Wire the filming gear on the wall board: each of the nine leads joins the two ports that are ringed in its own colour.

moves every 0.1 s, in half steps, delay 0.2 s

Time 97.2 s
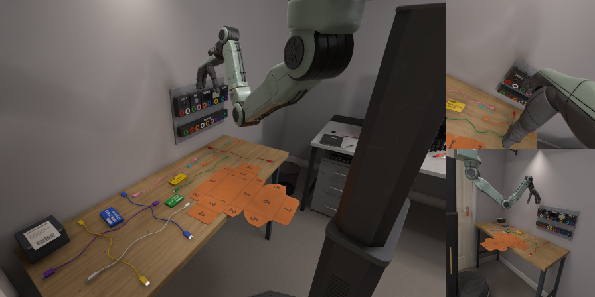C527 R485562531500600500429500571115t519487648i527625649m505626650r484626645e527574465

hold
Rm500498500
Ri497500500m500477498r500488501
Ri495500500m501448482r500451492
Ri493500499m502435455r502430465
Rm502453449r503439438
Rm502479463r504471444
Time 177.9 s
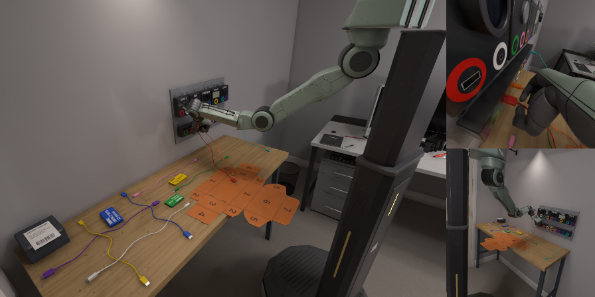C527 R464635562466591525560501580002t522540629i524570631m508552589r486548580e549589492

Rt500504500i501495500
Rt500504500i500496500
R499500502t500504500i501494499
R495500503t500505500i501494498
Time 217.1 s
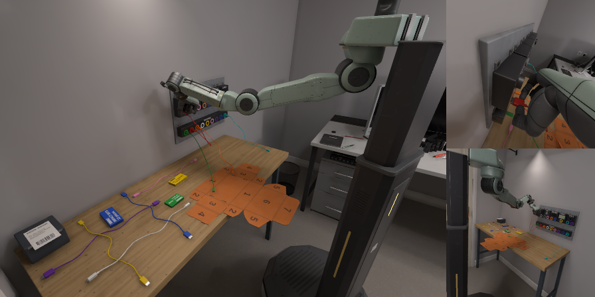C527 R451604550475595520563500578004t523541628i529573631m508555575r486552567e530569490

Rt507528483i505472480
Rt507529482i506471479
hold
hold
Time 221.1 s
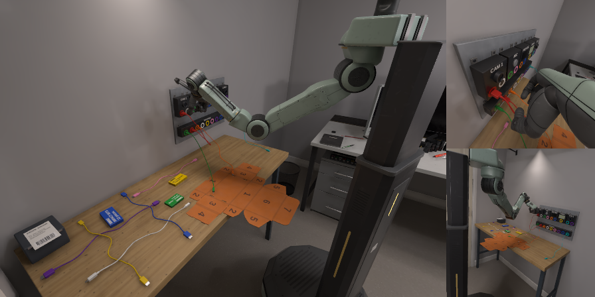C527 R466597538462591517542500591013t522534628i523579630m508552589r486548579e546601483

R552520450502462501500
R547538446500456497500
R540558439498452490500
R532574438499450486500
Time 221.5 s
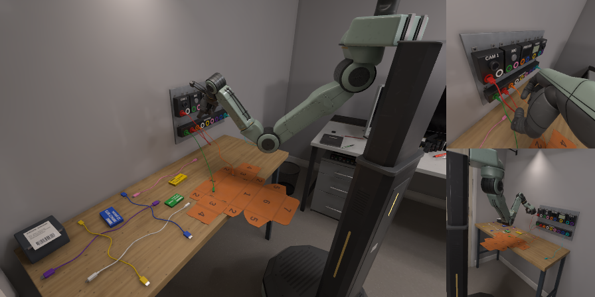C527 R477600528456590508517499599013t522534628i523579630m508552589r486548579e560616479

R526580440501448487500
R523582443501448490500
R522584445501450493500
R517588446500450497500
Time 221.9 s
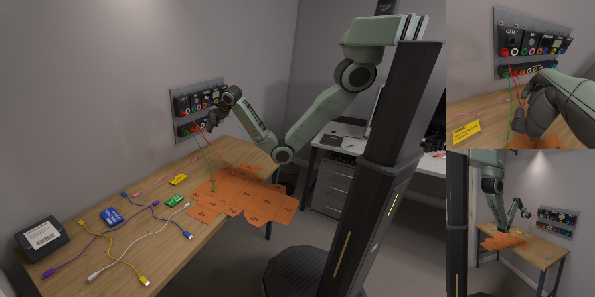C527 R484617513465593493478499597013t522534628i523579630m508552589r486548579e577627475

R515590449498450499500
R511592454496450502500
R507596456495450506500
R505598457493450508500
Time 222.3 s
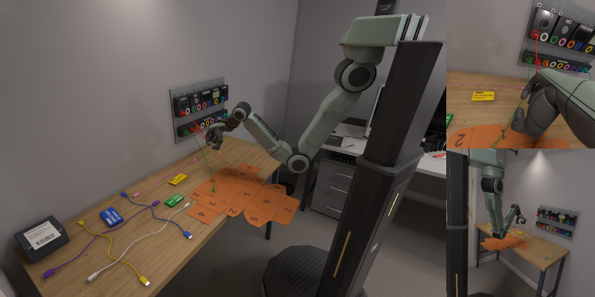C527 R489636501473594481442499582013t522534628i523579630m508552589r486548579e595635473

R504596459491452508500
R502582467489454506500
R500566479493456505500
R499548492495460503500
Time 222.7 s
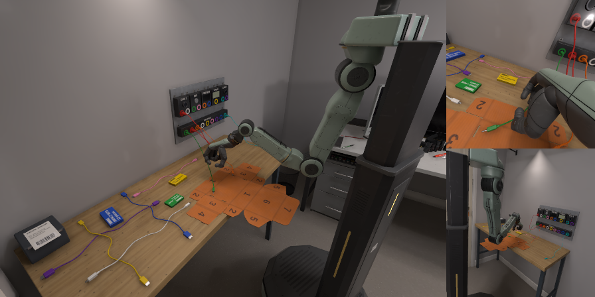C527 R490657491479592467416500554013t522534628i523579630m508552589r486548579e607638471

R498532499496462502500
R497524503496464502500
R496522502496464502500
R499520502497466500500
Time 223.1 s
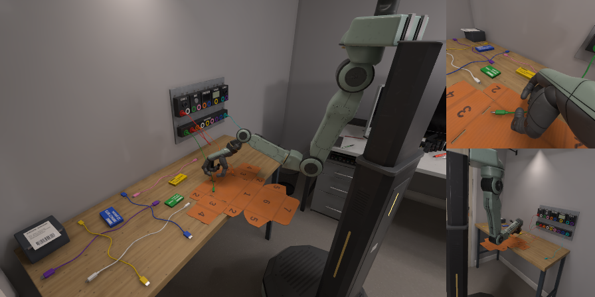C527 R491667488489590459403499525013t522534628i523579630m508552589r486548579e603637475

R499516502498472499500
R499512502498482499500
R500504500500492500500
hold
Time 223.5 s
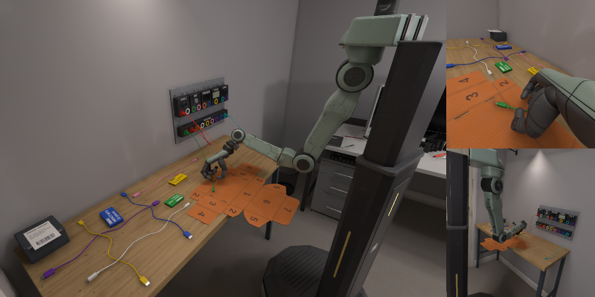C527 R491671488499590456400500502013t522534628i523579630m508552589r486548579e597635479

R500500500
hold
Rt500503500i500496500
Rt500504500i500495500
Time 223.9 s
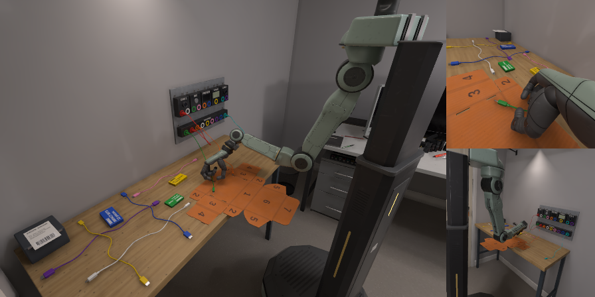C527 R491671488499590456400500500013t522534628i523579630m508552589r486548579e597635479

hold
Rt500503500i500497500
Ri500498500
hold
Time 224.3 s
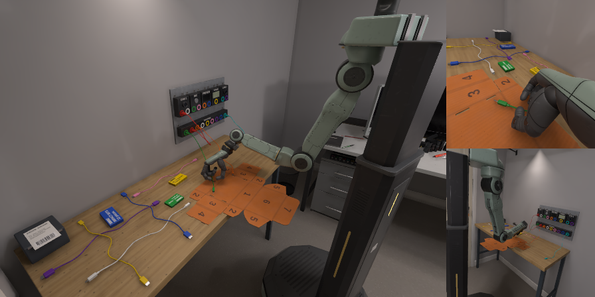C527 R491671488499590456400500500007t522538628i524574630m508552589r486548579e597635479

Rt500498500
Rt501502499i501495498m500500499r500500499
Rt500500501i500499500m500500501r501500500
Rt500501500i500499500
R501504490t500505498i500496498m500500498r500501498
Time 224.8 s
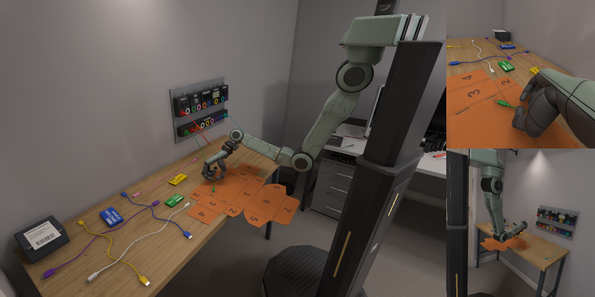C527 R491671488499590456400500500003t523539628i524570629m508552589r486548579e597635479

R501512474t500501500i500501500m499500500r500500501
R499520467i500502501
R499524467500498500500m500500502
R500524479
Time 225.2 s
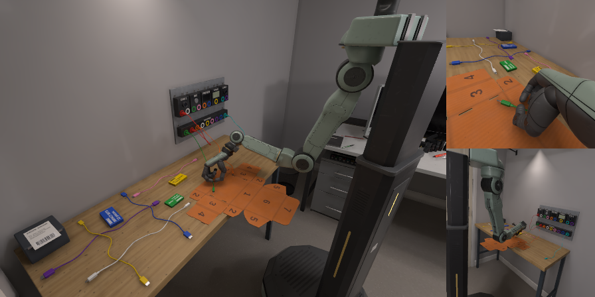C527 R491673484500590456400500500002t522541628i524571630m508552589r487548580e598635477

R499524492
R500516500
R502508501
hold
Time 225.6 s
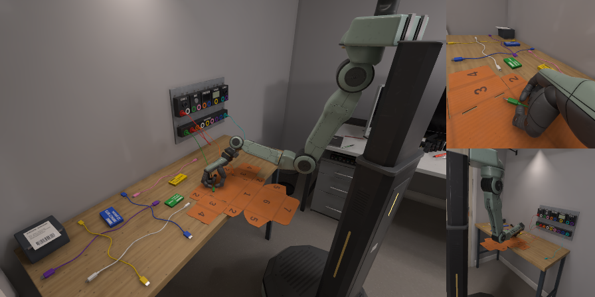C527 R491678481500590456400500500003t523540628i524572631m508552590r487548580e599636476

hold
Rt499502501i500498500
Rt499505501i500495500
hold
Ri500495500
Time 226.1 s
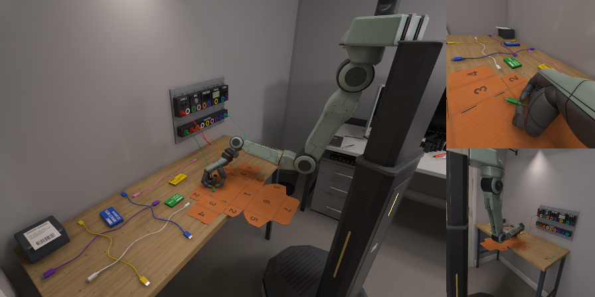C527 R491678481500590456400499500002t523541628i524572631m508552590r487548580e599636476

Rt499503500i501495500
Ri501495500
Rt499504498i501494497m500500499r500500499
Rt501516490i503484489m500500496r500500497
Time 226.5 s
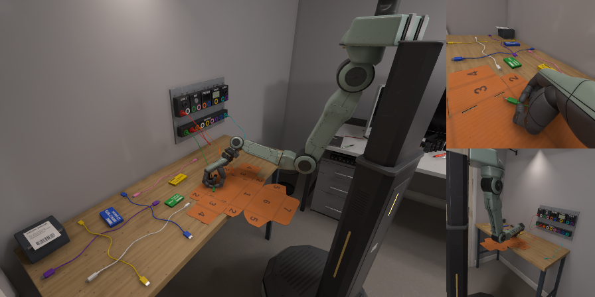C527 R491678481500590456400500500000t523544629i525567631m508552590r487548580e599636476

Rt503526482i506476480r500500496
Rt504529480i507474478m500500496r500500496
R500504500498504499500t504530480i507472478m500500496r500500496
R502496504498514499500m500500496r500500497
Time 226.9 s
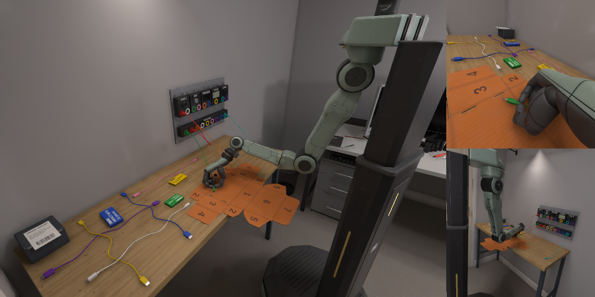C527 R491678481500590456400499500000t523544628i525566631m508552586r487548577e599636476

R501482508500522500500t503524485i505478484m500500496r500500497
R504474511502530501500t503521487i505479486m500500496r500501497
R504470514500536500500t503522486m500500496r500501497
R503464521500540500500t504525483i506476482m500500496r500501497
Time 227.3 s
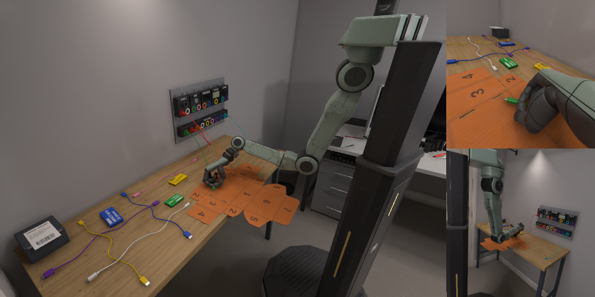C527 R491676482494590456401500512000t524549627i525562629m508553581r487548573e604637474

R502456531504544498500t504527481i506474480r500501497
R508442546508548497500m500501498
R510430559508552497500r499501498
R509426563508554494500t504527480i506474479m500501499r499502499
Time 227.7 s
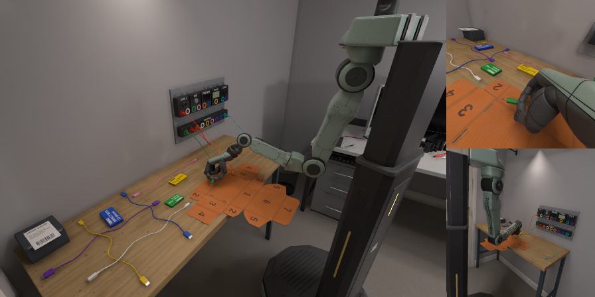C527 R491667488481590461410500543000t524549628i525562630m508553577r487550569e609638471

R507424565508554491500
R506424566508554491500
R505426565507554492500
R503426566502554494500
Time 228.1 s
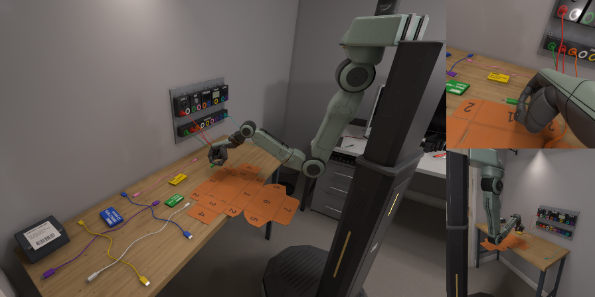C527 R493650503472593476435500576000t524549628i525562630m508554576r486552567e603637472

R502426568501552496500
R498428570500552500500
R495430570499552504500
R495430570499550507500
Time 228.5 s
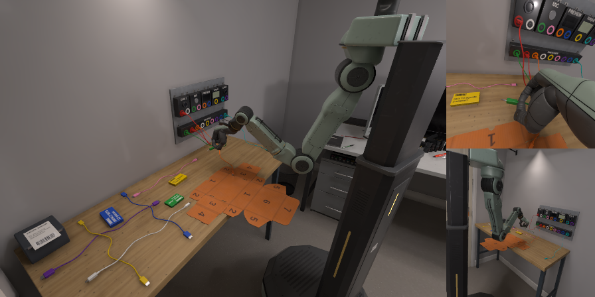C527 R493634519467594490470500596000t524549628i525562630m508554576r486552568e589632476

R492430570502550510500
R491432572504550511500
R489434570504550511500
R489434570504548511500
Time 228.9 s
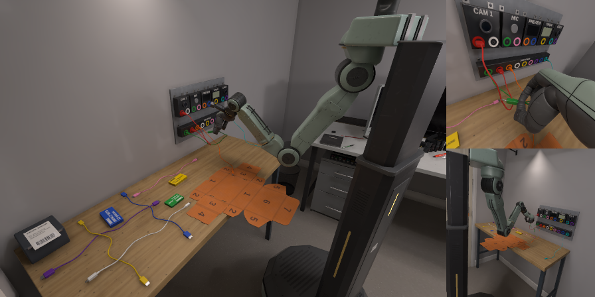C527 R491619535459591504509500600000t524549628i525562630m508554576r486552568e575625482

R485438569504548511500
R473454564503544505500
R461472557502538501500
R452488549500532497500
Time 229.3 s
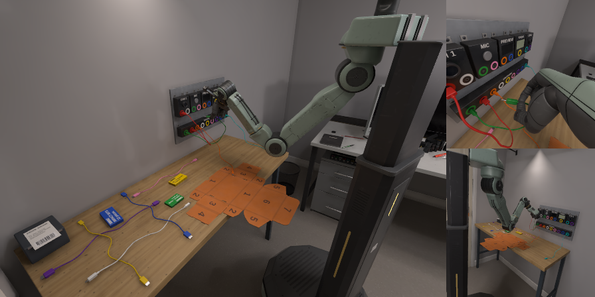C527 R488605551456587522545500589000t524549628i525562630m508554576r486552568e560613488

R452500540497524495500
R457504531497518495500
R465504525497514497500
R481502513498508499500
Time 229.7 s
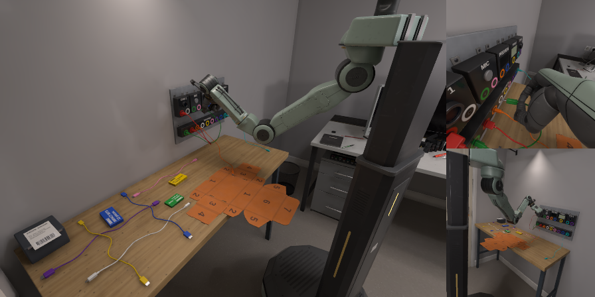C527 R478603562464589530564500577000t524549628i525562630m508554576r486552568e548599493

hold
Rt504526482i506475480
Rt503522485i505478484m500501498r500501498
Rt502519488i504481487m500501497r500501497
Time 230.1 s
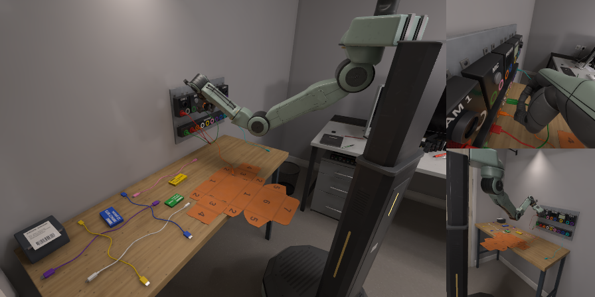C527 R475603564467589531568500574000t523549628i525562630m508554576r486552568e546596495

Rt501515491i503485490
Rt501513493i503487492m500500499r500500499
Rm500500501r500500501
hold
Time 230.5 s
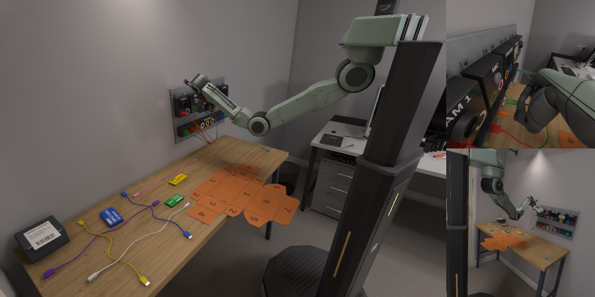C527 R475603564467589531568500574000t523549628i525562630m508555573r486552565e546596495

Ri503486491m500500502r500500502
R500498503
R498494509
R493490515
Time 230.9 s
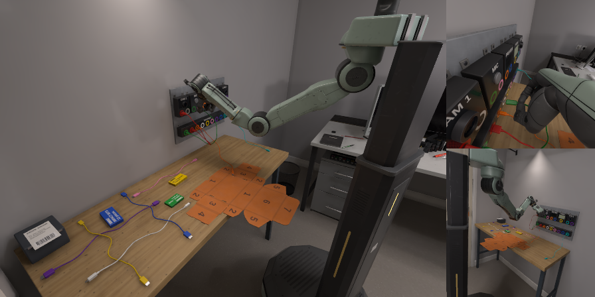C527 R475603564467589531567500574000t523548629i525562631m508555575r486552567e546596495

R490494515
R488500511
R488500508m500499500
R489500506502500501500
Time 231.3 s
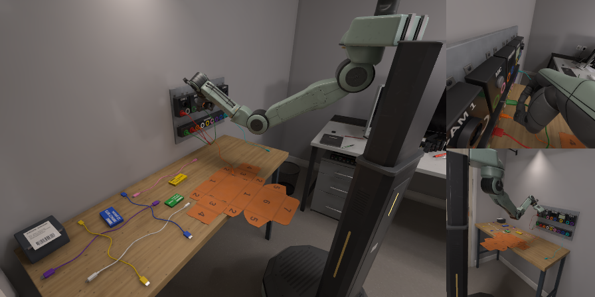C527 R473602567467589531568500574000t523548629i525562631m508555575r486552567e545593496

R490504499
R488508495t501516490i503485490
R486508501t502519488i504482487
R485502508t503522486i505479485
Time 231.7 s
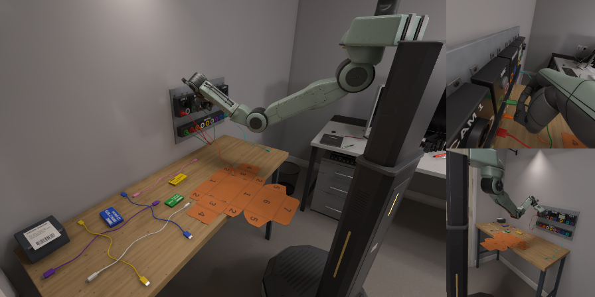C527 R471603567467589531568500574000t523548629i525562631m508554575r486552567e544592496

R481500513t503524484i505477483
R477500517t504526481i506475480
R472500520t505528479i507473478
R466500524
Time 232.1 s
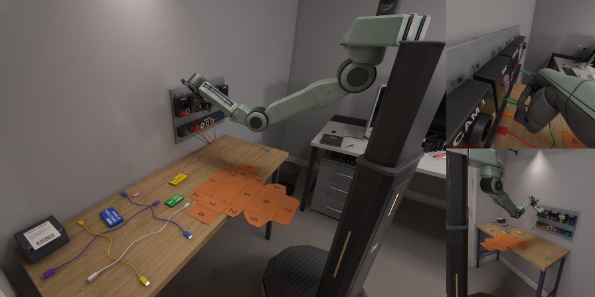C527 R470603567467589531568499573000t523549628i525563631m508554575r486552567e543591496

R462502525
R458504530
R458506530
hold
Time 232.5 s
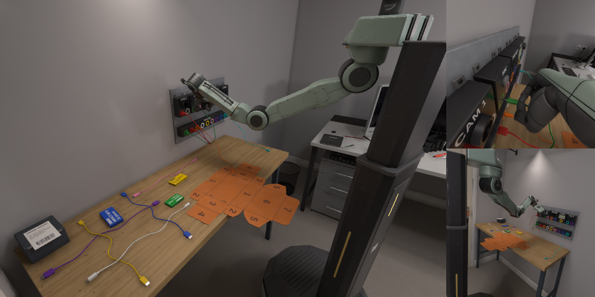C527 R470602567467589532568499573000t523550628i525563630m508554575r486552567e542589497

hold
hold
Rt504526483i506472482
R473524522t504526482
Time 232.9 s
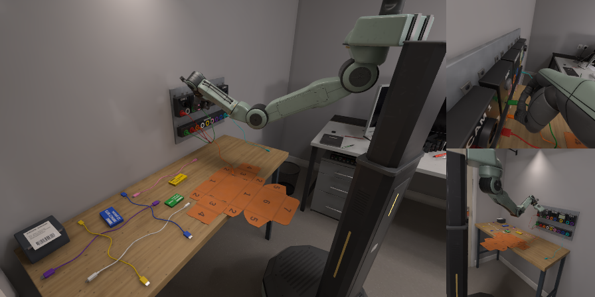C527 R469600568466588532568500573000t523551626i525564628m508554575r486552567e542588497

R485532514
R496538507
R498530506i506472480
Ri507473479
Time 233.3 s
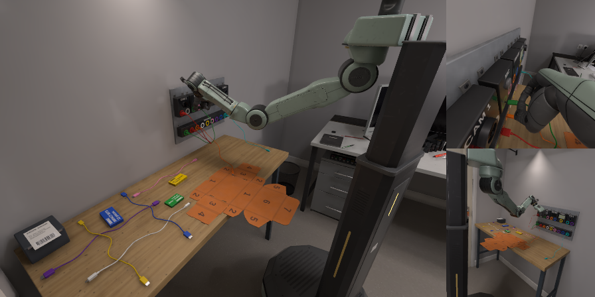C527 R469603568465588532568500574000t523550628i525563630m508554575r486552567e543591496

R495502503
R489504509t504527480
R485504511
R480504514
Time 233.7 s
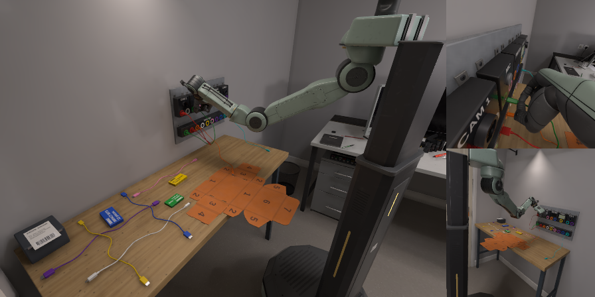C527 R469605568466589531568500574000t523550628i525563630m508554575r486552567e543590497

R477504517
R476504519
R480508517
hold
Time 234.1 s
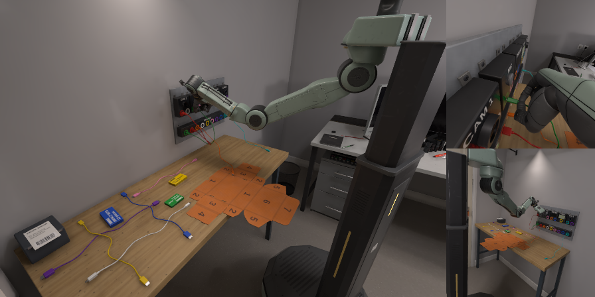C527 R468605569467589531568500573000t523550628i525563630m508554575r486552567e542588497

hold
R489504506t504526481i506473480m500500501r500499500
R498502499t502516489i504484488m500499504r500498503
R500502497501500498500t500497498i500504497m500500507r501497508
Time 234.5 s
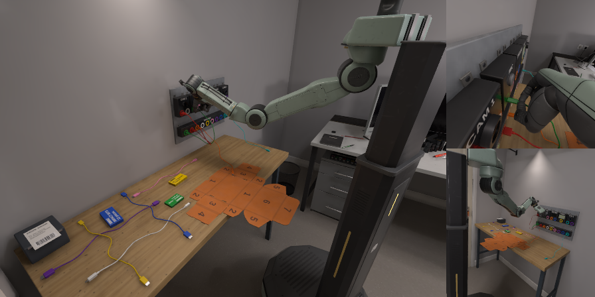C527 R467604569466589532568500574000t523550628i525563630m508554575r486552567e542589497

R503500497t499483501i498517500m500499512r500499509
R514484491500498500500t499481502i498519501r500499507
R526472483498492499500t499482502i498516502r500499506
R535476475500482500500t500494501i499505501m499500503
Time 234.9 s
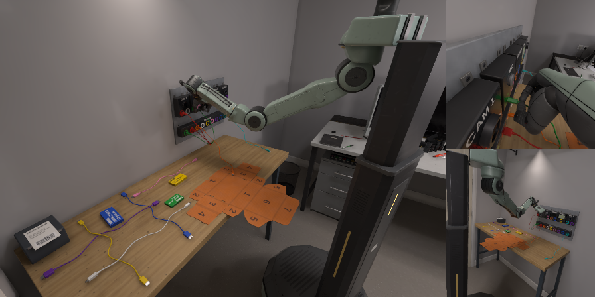C527 R468604568467589532568499574002t523541627i524573629m508553585r486550575e543591496

R542488470500476500500
R546494468500472500500t500502500i500498500m500500501
R547494467500470500500
R550496461500466500500
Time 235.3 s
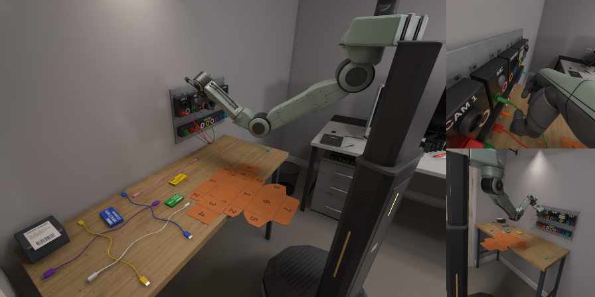C527 R476599562462588527556499583017t522531629i523582631m508552590r487548580e551602494

R551496454498462499500
R547502443498458499500
R533514425498454496500
R516526411498456493500
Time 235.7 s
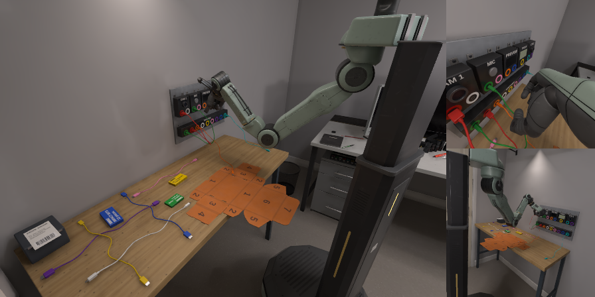C527 R487598552456588515531499595016t522531629i523581630m508552590r487548580e562614490

R498534405498460493500
R485538405498462493500
R482540405498464493500
R482540405499464492500
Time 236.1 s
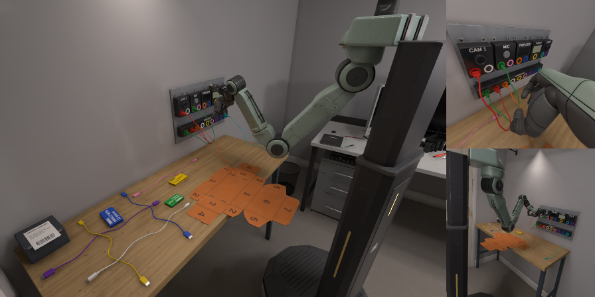C527 R489605532457590501499499600016t522531629i523581630m508552590r487548580e570622483

R482540405499464492500
R483540406501464493500
R482540405501464493500
R481538406500464494500
